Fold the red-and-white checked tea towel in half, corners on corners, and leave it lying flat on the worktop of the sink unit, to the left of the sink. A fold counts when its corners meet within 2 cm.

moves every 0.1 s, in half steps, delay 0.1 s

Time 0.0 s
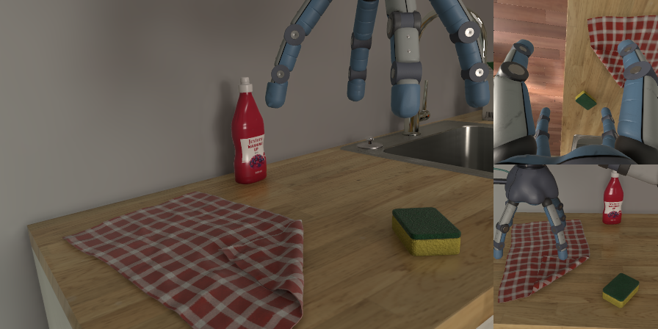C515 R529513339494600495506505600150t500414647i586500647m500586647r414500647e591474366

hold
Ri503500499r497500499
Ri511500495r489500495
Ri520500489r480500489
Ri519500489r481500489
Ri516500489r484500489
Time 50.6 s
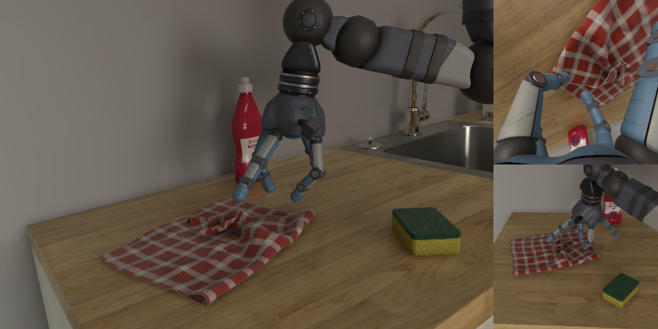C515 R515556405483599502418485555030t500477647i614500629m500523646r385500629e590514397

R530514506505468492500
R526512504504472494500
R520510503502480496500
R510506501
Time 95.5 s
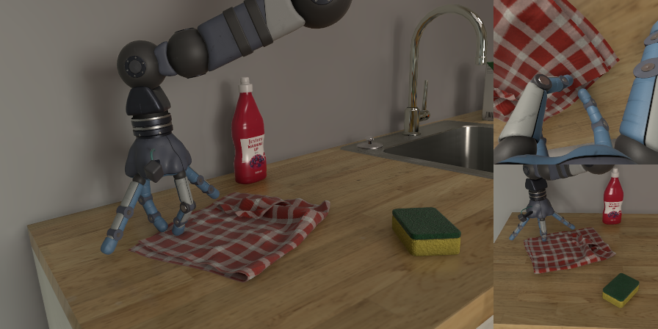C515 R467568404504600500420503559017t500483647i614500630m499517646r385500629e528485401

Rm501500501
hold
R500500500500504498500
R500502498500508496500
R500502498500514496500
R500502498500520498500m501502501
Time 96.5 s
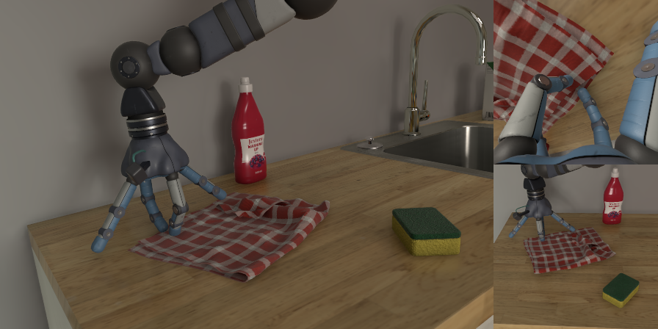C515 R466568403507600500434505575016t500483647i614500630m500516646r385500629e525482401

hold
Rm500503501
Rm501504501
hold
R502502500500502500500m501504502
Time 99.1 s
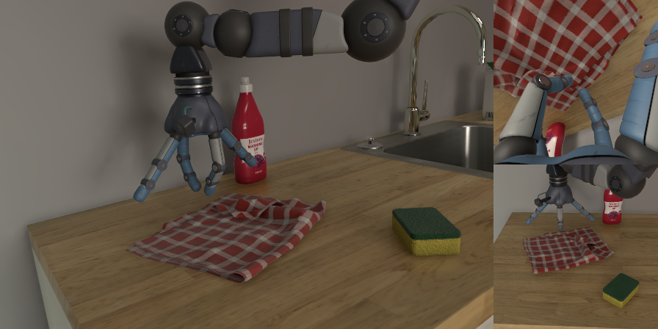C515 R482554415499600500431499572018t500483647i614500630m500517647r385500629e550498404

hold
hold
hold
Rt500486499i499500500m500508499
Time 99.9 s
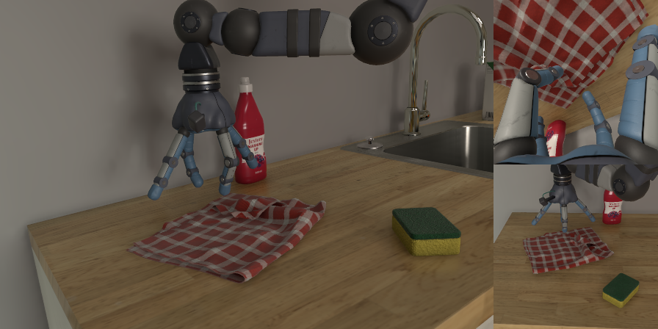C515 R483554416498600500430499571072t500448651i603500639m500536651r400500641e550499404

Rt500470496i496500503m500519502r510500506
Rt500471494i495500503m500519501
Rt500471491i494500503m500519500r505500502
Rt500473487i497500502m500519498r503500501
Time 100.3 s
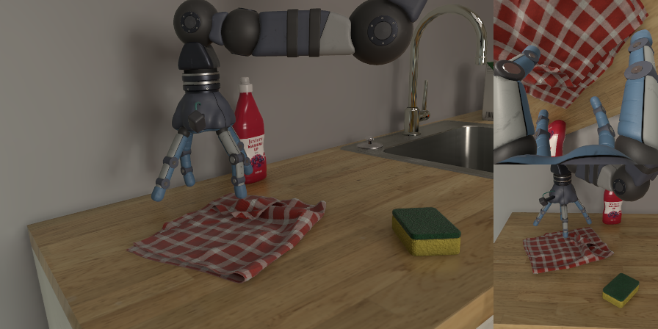C515 R483554416498600500430499571126t500414645i597500642m500556652r409500646e550499404

Rt500479489i496500501m500519497r502500500
Rt500486492i497500501m500519496r503500500
Rt500492495m500519494
Rt500493495i495500502m500519493
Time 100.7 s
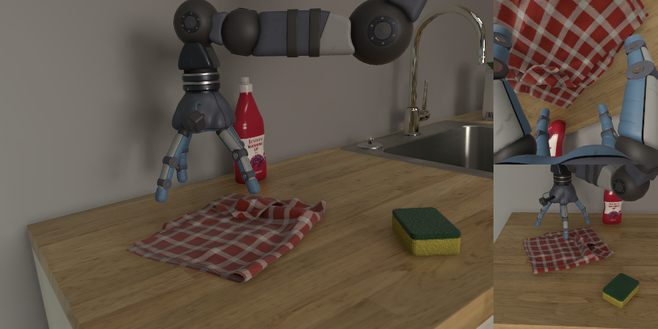C515 R483554416498600500430499571150t500392633i593500644m500580648r414500646e550499404

R500510500t500493494i494500502m500518492e500508500
R500526500t500494495m500518491e500526500
R500540500i495500501m500517490e500540500
R500542500i495500501m500516489e500544500
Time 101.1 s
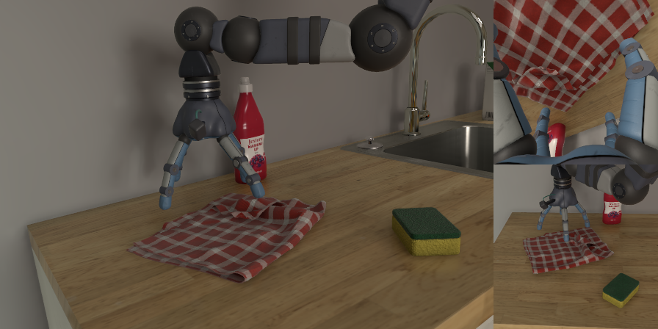C515 R483560416498600500430499571150t500384626i585500646m500604636r414500646e550503404

R500534500i495500501m500513490e500536500
R500518500i494500501e500520500
Ri494500501
Ri494500500
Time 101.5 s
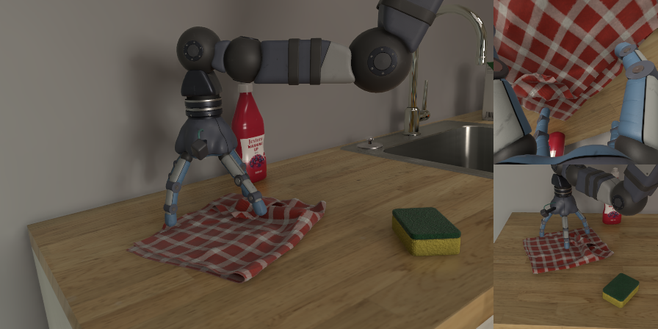C515 R483564416498600500430499571150t500384626i579500647m500614629r414500646e550508404

Ri495500500
Ri495500500
Ri494500500
R500506500502500500500i494500500
R500514500i494500499
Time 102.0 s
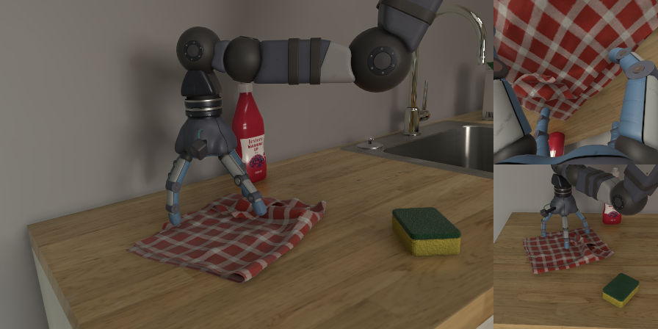C515 R483564416498600501430498571150t500384626i570500647m500614629r414500646e550508404

R500516500
R500512500
R500508500
hold
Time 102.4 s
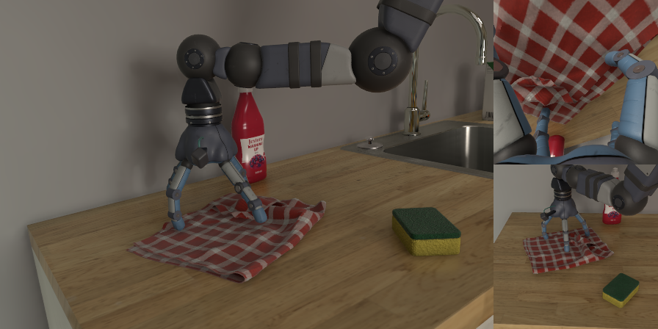C515 R483567416498600501430498571150t500384626i566500646m500614629r414500646e550508404

hold
R500502500
R500506502
R500506502498500502500
R500504500
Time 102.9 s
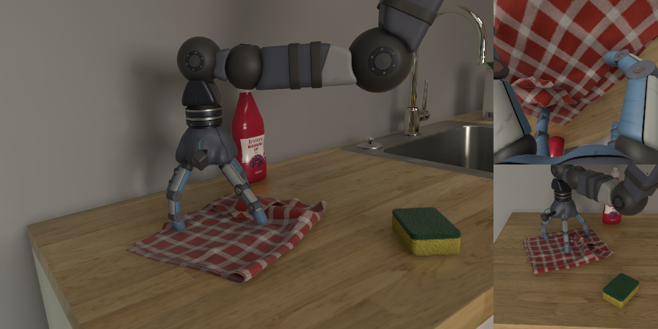C515 R483568416498600501430498571150t500384626i566500646m500614629r414500646e550509404

hold
hold
R502502500
hold
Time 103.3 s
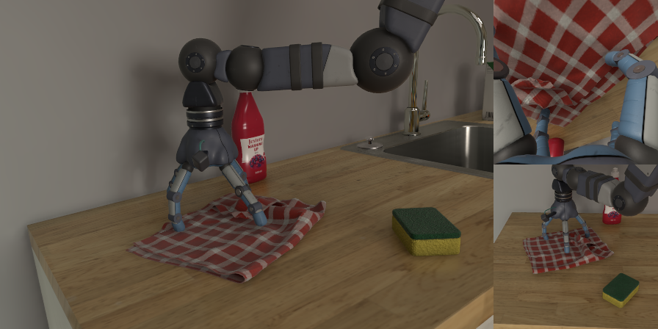C515 R483568416498600500430498571150t500384626i566500646m500614629r414500646e551509404

Ri507500500
R500502500500500500500
Ri506500500
Ri506500500
Ri506500500
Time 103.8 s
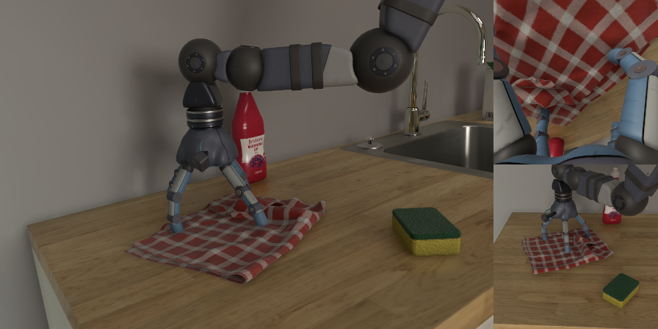C515 R483568416498600500430498571150t500384626i572500647m500614629r414500646e551509404

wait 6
R500502500
hold
hold
Ri504500500
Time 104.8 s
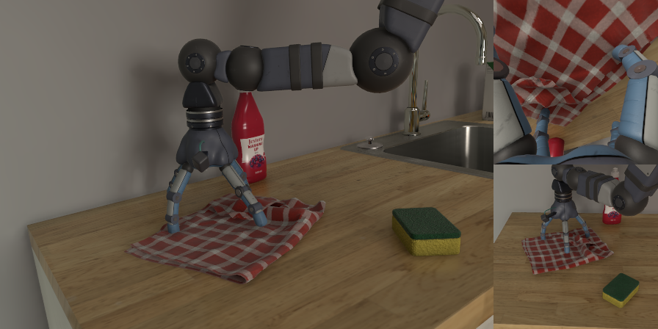C515 R483568416498600501430498571150t500384626i582500647m500614629r414500646e550509404

hold
Ri504500500
Ri505500500
Ri505500499
Ri506500499
Ri505500499
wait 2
R502500500500500504500
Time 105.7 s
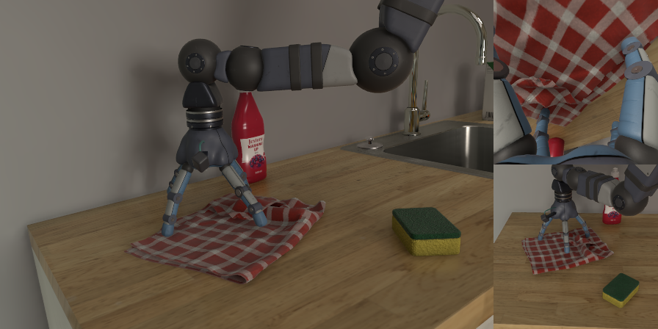C515 R483568416498600501430498571150t500384626i590500645m500614629r414500646e550509404

R502496500501500508500
R502496500501500508500
hold
hold
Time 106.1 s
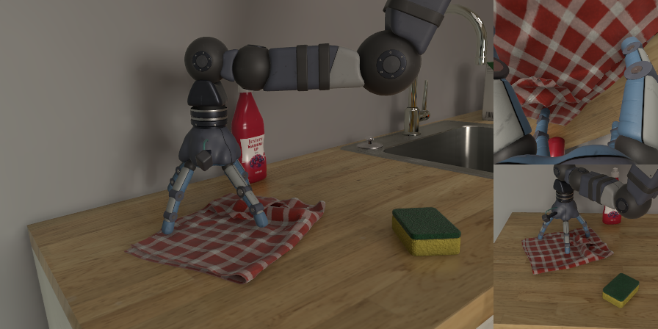C515 R483567416494600501430495571150t500384626i590500645m500614629r414500646e553510404

hold
Ri498500500
Ri494500502
Ri493500502
Ri493500502
Ri494500501
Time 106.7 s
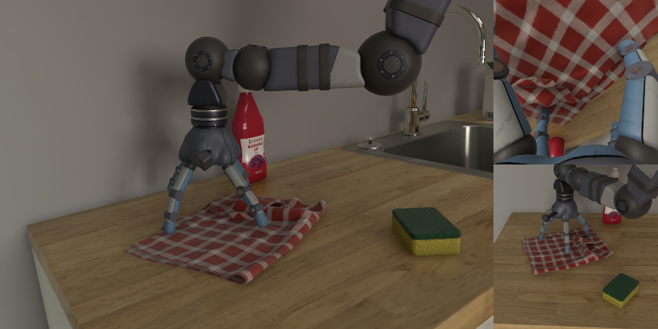C515 R483567416494600501430495571150t500384626i584500647m500614629r414500646e553510404

Ri494500501
Ri494500501
Ri494500500
Ri494500500
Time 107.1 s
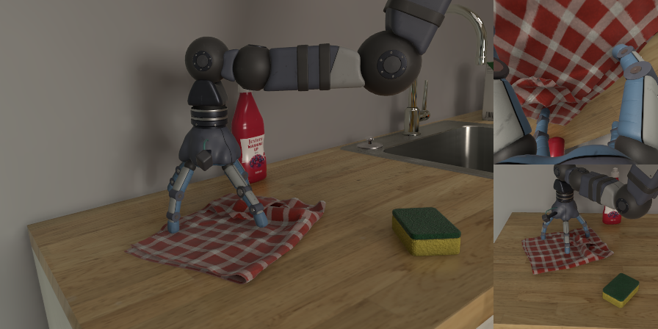C515 R483567416494600501430495571150t500384626i576500648m500614629r414500646e553510404

Ri495500500
Ri494500500
Ri494500499
Ri494500499
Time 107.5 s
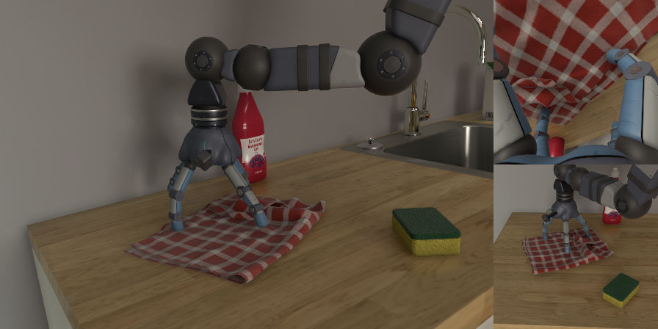C515 R483567416494600501430495571150t500384626i566500648m500614629r414500646e553510404

R500502498i494500499
R500502498498500498500i495500499
R500502500
R500502500500500498500
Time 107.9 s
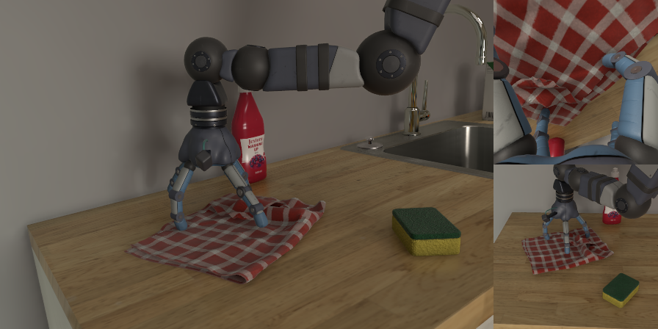C515 R483568416495600501430496571150t500384626i561500647m500614629r413500646e552509404

R500504500500500496500
R498504500498500496500
R500504500498500496500
R500506500498500494500
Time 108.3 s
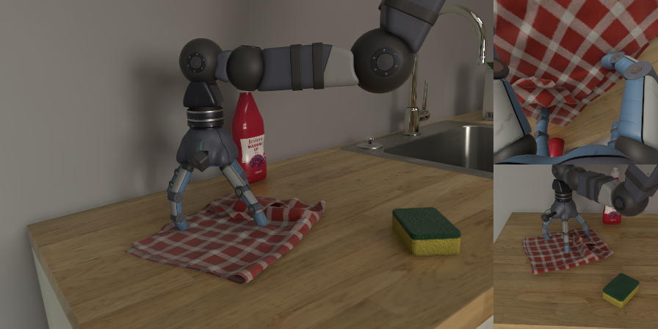C515 R483568416498600500430499571150t500384626i561500646m500614629r413500646e550509404

hold
hold
hold
Ri509500500
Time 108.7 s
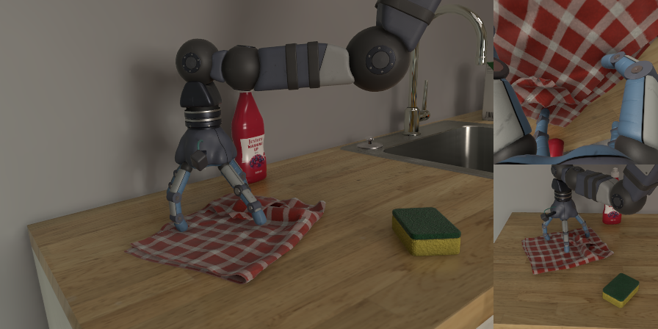C515 R483568416499600499430500571150t500384626i560500646m500614629r413500646e549508404

hold
Ri509500500
Ri507500500
Ri507500501
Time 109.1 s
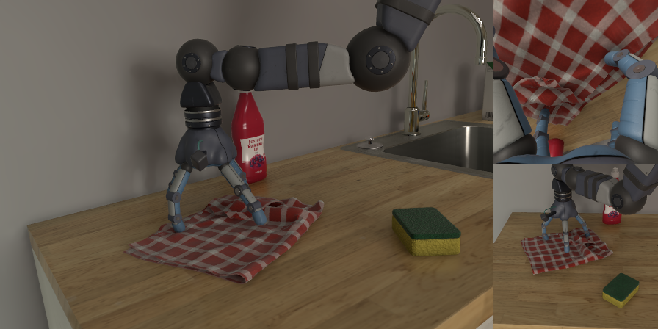C515 R483568416499600499430500571150t500384626i567500646m500614629r414500646e549508404

hold
hold
hold
hold
Ri508500500
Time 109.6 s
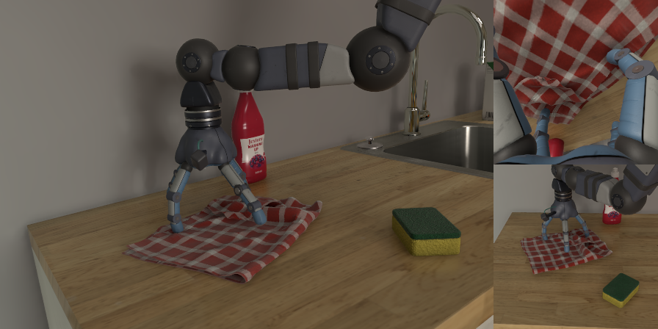C515 R483568416499600499430500571150t500384626i569500647m500614629r415500646e549508404

hold
Ri508500499
hold
hold
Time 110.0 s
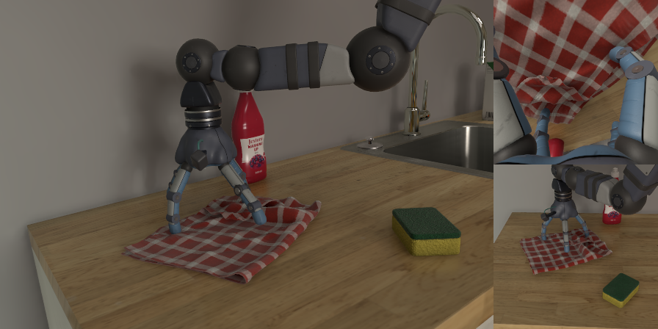C515 R483568416499600499430500571150t500384626i576500647m500614629r415500646e549508404

hold
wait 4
Ri505500500
hold
Ri505500500
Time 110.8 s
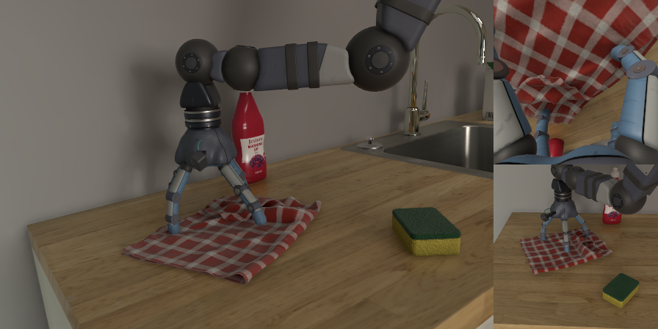C515 R483568416499600499430500571150t500384626i578500647m500614629r415500646e549508404

hold
hold
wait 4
R502502500502500504500
R504500498505500508500
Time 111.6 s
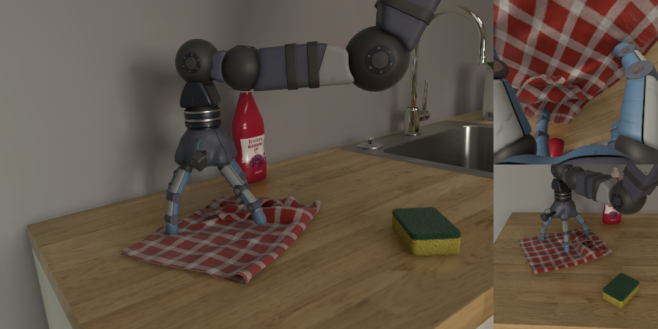C515 R483568416498600500430498571150t500384626i581499647m500614629r415500646e550508404

R504498500503500508500
R502496500501500508500
R500490500500500506500
R500484500500500504500
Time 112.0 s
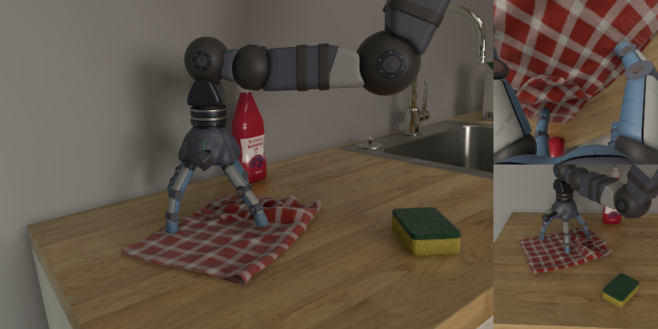C515 R483566416493600502430494571150t500384626i582499647m500614629r414500646e553510404

R500478500500500504500
R500480500
R500488500
hold
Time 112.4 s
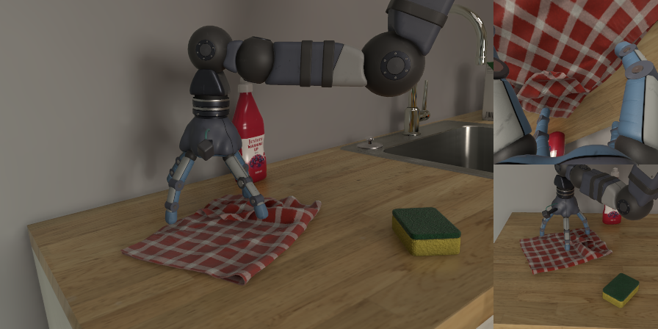C515 R483563416491600502430493571150t500384626i582499647m500614629r414500646e554510403

hold
hold
Rt500523517i527501487m500473518r478500488
Ri532501483r476500487
Rt500520514i522500488m500477514
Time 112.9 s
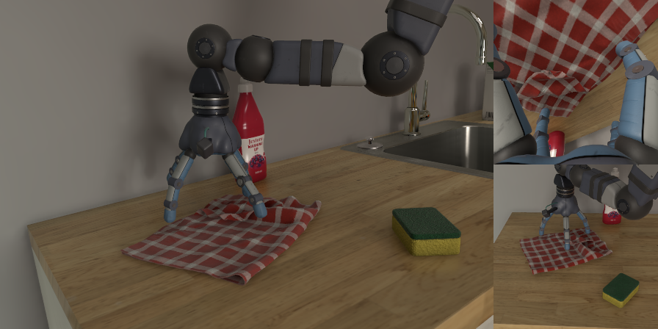C515 R483563416492600502430493571150t500396636i597500642m500602638r403500641e554510403

Rt500512507i511500491r489500492
Rr493500494
hold
Rt500502501
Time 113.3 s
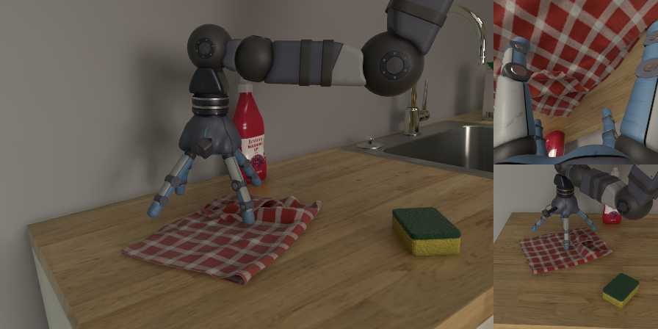C515 R483563416492600502430493571150t500413646i614500630m500587647r387500630e554510403

hold
Rt500501500
R504494500500500504500t500504500m500496500
R510486499503500508500t500507500m500492500
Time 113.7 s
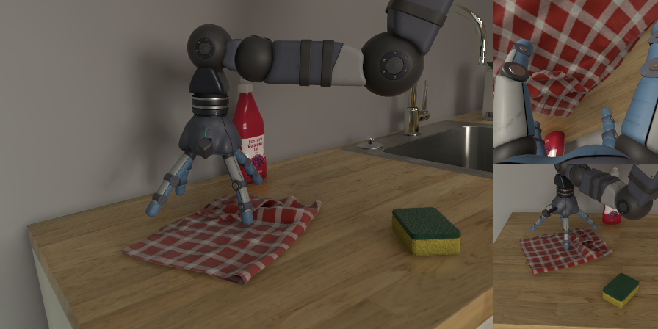C515 R484562416489599502430491571150t500416647i614500629m500584647r386500629e555510403

R516484501503500508500t500510500m500490500
R518484503501500508500t500510500m500490500
R520484503501500510500t500509500m500490500
R524488502503500508500t500507500m500490500
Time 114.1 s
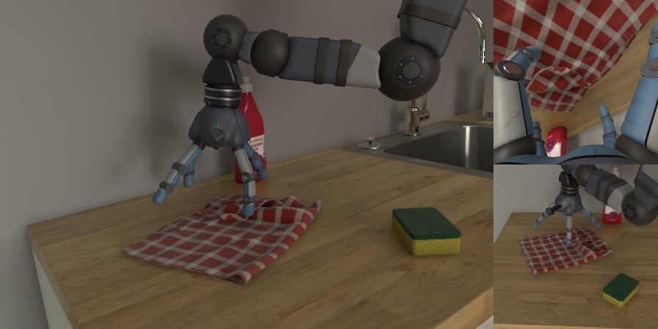C515 R488558416483598503431486571125t500429647i614500629m500571647r386500629e561513402

R526492502502502506500t500505500m500489500
R526494502500504504500t500505500m500489500
R526498502500504504500t500506500m500489500
R526500502500504502500t500507500m500489500
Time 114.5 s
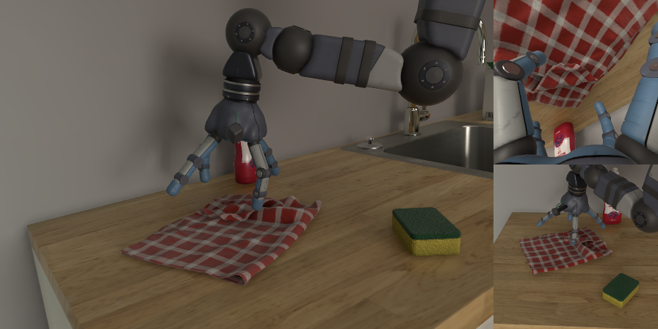C515 R493557417480598504433483572108t500435647i614500629m500559647r386500629e569514401

R526502502500504502500t500508500m500489500
R524504502500504502500t500508500m500489500
R526504500500504502500t500508500m500489500
R526502500t500508500m500488500
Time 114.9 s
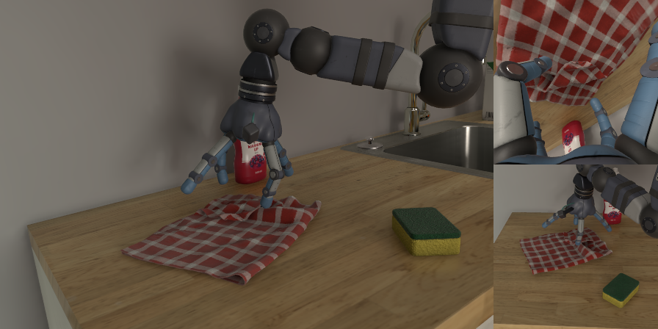C515 R498558417478597505436482574085t500445647i614500629m500546647r386500629e575515400

R526504502500502502500t500508500m500488500
R524504502500504502500t500509499m500488499
R526504502500504502500t500509499m500488499
R524504502500504502500t500510500m500488500
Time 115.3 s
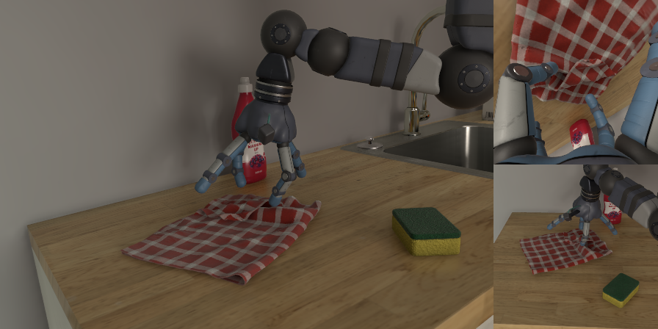C515 R504558418477597505438481576059t500456646i614500629m500532647r386500629e581516399

R518504501t500511500m500495500
Rt500511500m500495500
Rt500511500
Rt500508500m500499500
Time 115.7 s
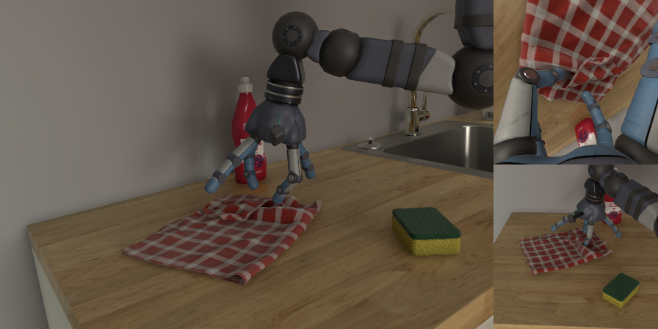C515 R506559418476597506439480576036t500472647i614500629m500524647r386500629e584516398

Rt500507497i498500502m500488495r502500502
Rt500501500i501500500m500499500r499500500
R502506506502498500500t500500501m500503501
R507516514504494502500
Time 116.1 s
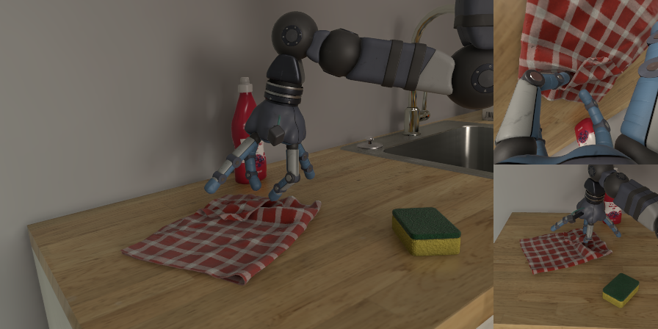C515 R506560419476597506438480575031t500475646i615500629m500522646r385500629e584516398

R507524516504494502500
R503526512
R498518506
hold
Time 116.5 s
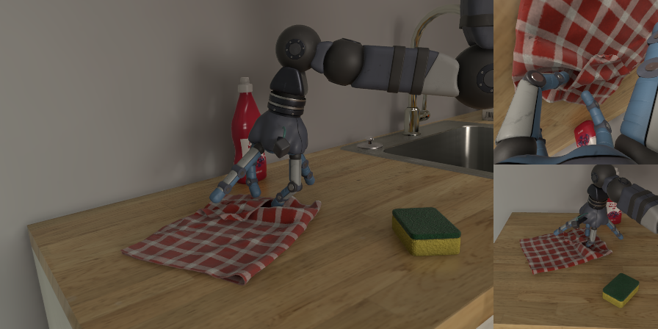C515 R507564421475597507436478574033t500475647i615500629m500524647r385500629e586516398

hold
hold
R490502505502498500500
R483504509
R477502512
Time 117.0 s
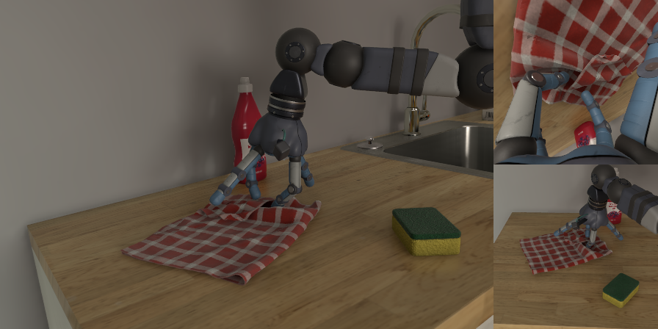C515 R506565421475597508436478573033t500475647i615500629m500524647r385500629e584516398

R479500509500498500500
R481494509
R486488507
R490484503
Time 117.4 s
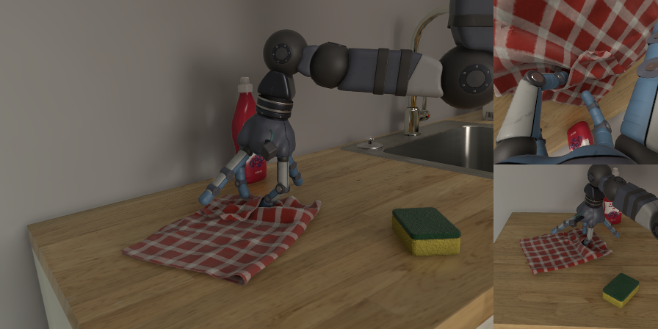C515 R501564424475597508435478573033t500475647i615500629m500524647r385500629e580516400

R494482500
R498490500
hold
hold
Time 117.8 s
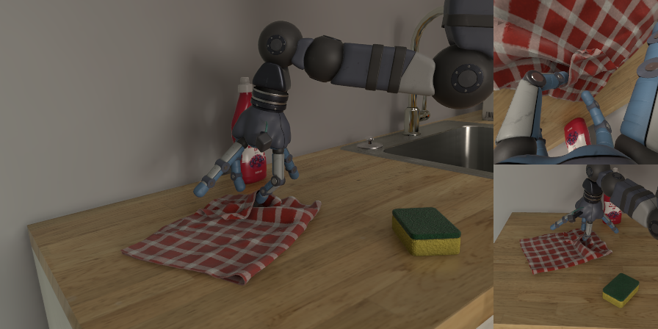C515 R500561424475597508435478573033t500475647i615500629m500524647r385500629e578516400

R502500498t500504500m500497500
Rt500505500m500495500
R504502496t500506500
R504502496t500505500m500495500
R504502496t500505500m500495500
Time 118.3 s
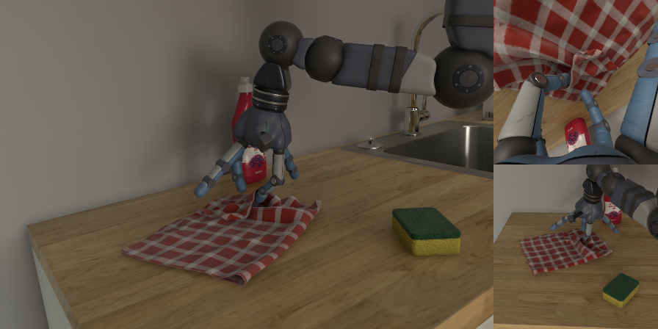C515 R501562423475597508435478572022t500481647i615500629m500519647r385500629e579516400

R504502496t500505500m500495500
R504502496t500505500m500495500
R504500496t500506500m500495500
R504500496t500506500m500494500
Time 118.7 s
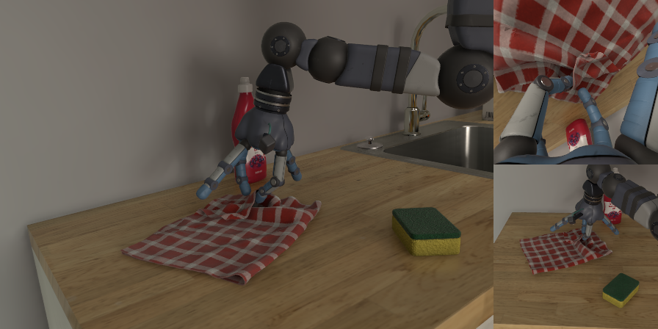C515 R502562422475597508435478573011t500487647i615500629m500514647r385500629e580516399

R504502496t500506500m500494500
R504502498t500506500m500494500
R502500498t500506499m500494499
R502500498t500506499m500493499
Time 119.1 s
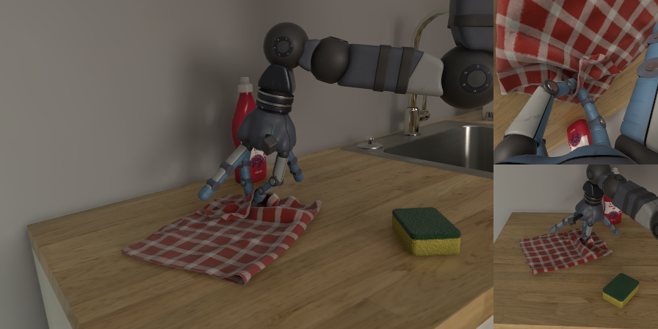C515 R503562421475597508435477573000t500493648i615500629m500509648r385500629e581516399

Rt500507499m500491501
Rt500506497i499500501m500492496r501500501
Rt500512494i496500504m500485491r504500503
Rt500515492i494500505m500481488r506500505
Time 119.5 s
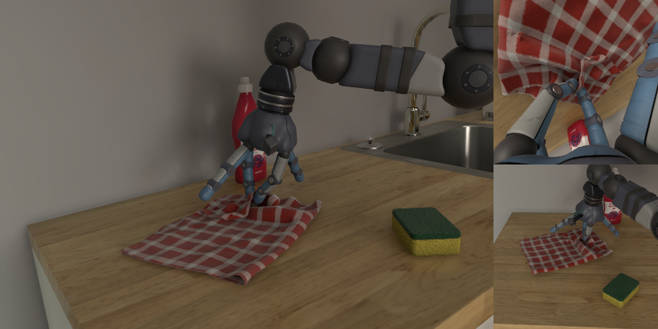C515 R503562421475597508435478573000t500494649i615500629m500509651r385500629e581516399

Ri494500505r506500505
Ri494500505r506500505
Ri494500505r506500505
R500490500498504500500i494500505r507500505
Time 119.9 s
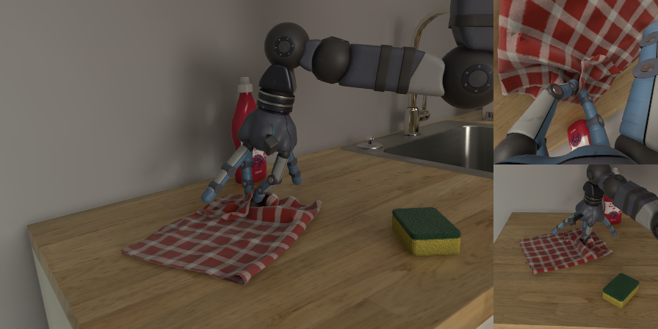C515 R503562421475597508435478573000t500496648i608500635m500510650r393500635e581516399

R500482500496510500500i494500504r507500505
R500478500494518502500
R502478498492524501500i497500502r504500502
R500476498492528501500i496500502r501500501
